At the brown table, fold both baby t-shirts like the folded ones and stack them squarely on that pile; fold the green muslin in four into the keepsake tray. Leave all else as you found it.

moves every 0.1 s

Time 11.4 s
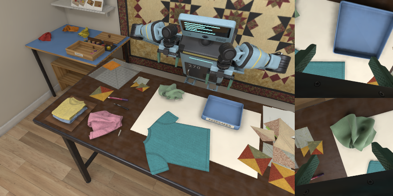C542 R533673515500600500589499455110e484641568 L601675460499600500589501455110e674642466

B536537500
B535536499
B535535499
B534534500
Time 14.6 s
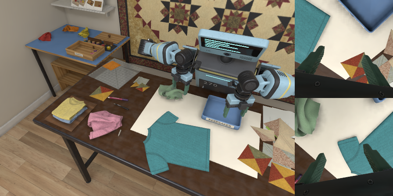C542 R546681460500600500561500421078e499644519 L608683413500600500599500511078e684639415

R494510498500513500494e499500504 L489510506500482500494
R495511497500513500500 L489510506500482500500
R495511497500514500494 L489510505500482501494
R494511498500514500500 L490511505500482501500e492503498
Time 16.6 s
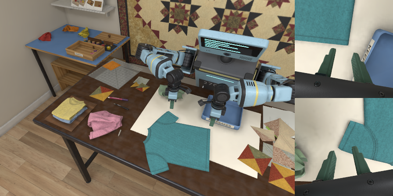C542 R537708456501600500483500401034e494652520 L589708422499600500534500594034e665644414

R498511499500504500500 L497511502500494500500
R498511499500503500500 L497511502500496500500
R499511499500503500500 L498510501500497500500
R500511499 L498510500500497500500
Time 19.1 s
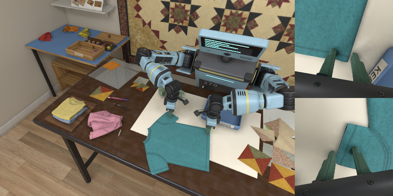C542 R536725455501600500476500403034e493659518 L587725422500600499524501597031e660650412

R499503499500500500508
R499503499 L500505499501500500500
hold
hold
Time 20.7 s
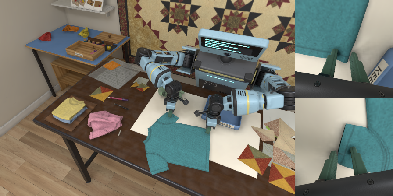C542 R536726455501600500476500403028e493659517 L587725422499600499524501597027e661651412

hold
R499503499500500500495 L500504499501500500495
hold
hold
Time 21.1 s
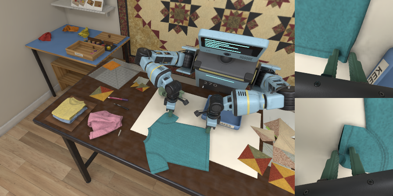C542 R536725454500600499476500403023e493659517 L587725421499600500524501597022e661651412

hold
R499503499501500500495 L500504499500500499495
hold
R499503499
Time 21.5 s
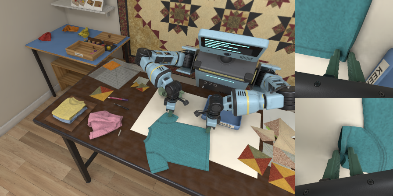C542 R536726454500600500476500403018e493659517 L587725421499600499524501597017e660651412

L500504500501500500500
R500503499500501500495 L500504499501500500496
hold
R499503499
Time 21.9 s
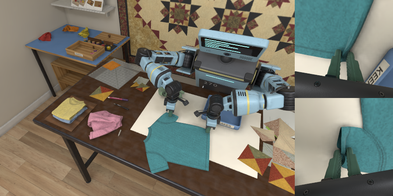C542 R536726454500600500475500403013e493659517 L587725421499600500524501597013e661651412

hold
R500503499500499500494 L500504499501500500493
R500503498500499500494 L500503498501500500493
L500503498
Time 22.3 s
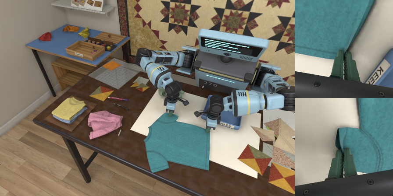C542 R536726453500600500476500403005e493659516 L587725421499600500524500597004e661651412

R499503499500500499495
hold
hold
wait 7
R500499500 L500502499
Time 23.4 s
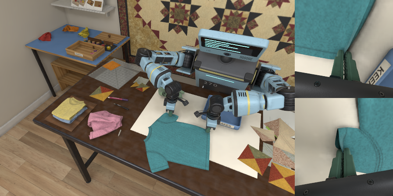C542 R536725453501600500476500403003e493659517 L586725420499600500524500597004e661651412

R499495499 L500501499
R499492499 L500500499
R500490498 L500498500
R500489497 L500497500
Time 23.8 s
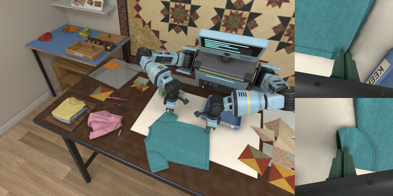C542 R536722452501600500476500403003e493658517 L586724420499600500524500597003e661651412

R499488496 L500497499500500500495
R499488496e504491498 L500497499
R499487495 L500497499
R498486493 L500496499
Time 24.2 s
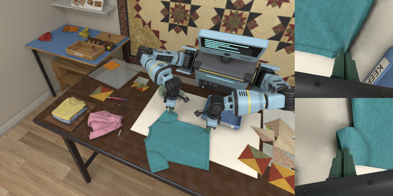C542 R535716450501600500476500403003e495655516 L586722420499600500524500597003e661651412

R497486492 L500496499501500499500
R497485489 L500496498503500499500
R497485485 L499496498506501498500
R496485482 L499496497508501498500
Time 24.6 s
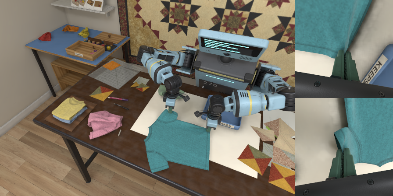C542 R534709445501600500476500403003e497653513 L586720419501600507525493597003e661651412

R495487481 L499497496509500497500
R494492480 L499498496509500497500
R494496480 L499498496509500497500
R494499479 L498498496509500498500
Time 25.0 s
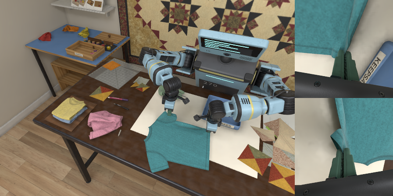C542 R531706436501600500476500403003e500652507 L586719417505598521524479595003e659656411

R494500478 L498499496509500498500
R494500478e510499483 L499500495509500497500
R494500479 L499500495509500497500
R494501479 L499500496509500498500
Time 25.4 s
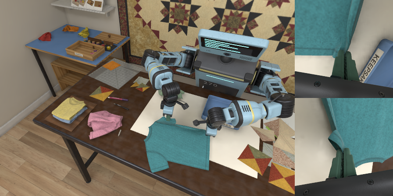C542 R529706426501600500476500403003e504652500 L585719415508594534523465591003e656660410

R494503480 L499501497509500498500
R495507481 L499501496508500497500
R495512482 L499501496508500497500
R495514483 L499501496508500498500
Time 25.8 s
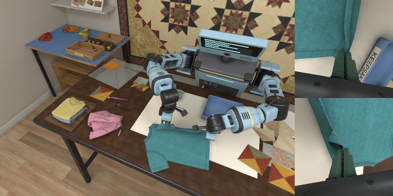C542 R527710418501600500476500403003e508655493 L585719413511588546522453586003e653665410

R496514484 L499502496507500498500
R497513486 L499502497506500498500
R497512489 L499502498505501499500
R497510491 L499502498504501499500
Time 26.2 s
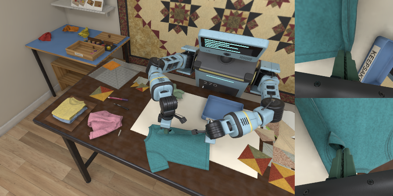C542 R525716412500600500476500403003e511659488 L585720412513584553521445581003e649669411

R498509492 L499501498504500499500
R498508493 L499501499504500499500
R498507494 L500502499503500499500
R499507495 L500501498502500499500
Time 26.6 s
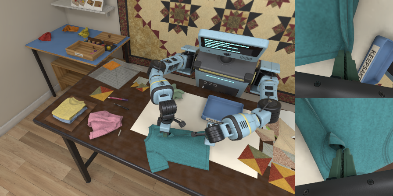C542 R524719409500600500476500403003e513662486 L584721411514581557520441578003e647671412

R499506496 L500501498502500499500
R499505497 L500501499502500499500
R499504498 L499501500502500499500
hold
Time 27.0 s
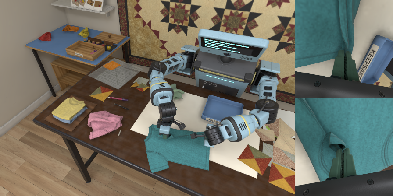C542 R524721408500600500476500403003e514663484 L584721411515579560520439576003e645673412

R500501499
hold
hold
hold
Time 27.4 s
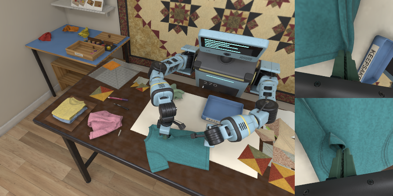C542 R524721407500600500476500403003e514663484 L584721411515579560520439576003e644673412

R499502499 L499500497504500499500
R499503497500500500517 L499499494507500498514
R499503496 L499499496505500499500
R499501497500500500514
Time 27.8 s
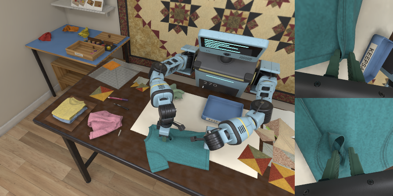C542 R524722406500600500476500403024e515664483 L584721409515575565519433572017e640675414

R500500497
R499499495 L500500499
R497499491 L498500494498500500500
R496499487 L497499490496500501500
